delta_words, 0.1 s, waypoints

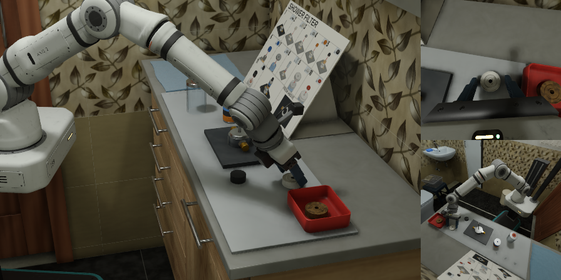R 184 707 1192, 47 85 25, 49 -1 -87, 62. Base. Camera 1604, 0 46 89, 100 0 0

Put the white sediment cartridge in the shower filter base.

R right 3 down 6 away 3 cw 1 B499500500
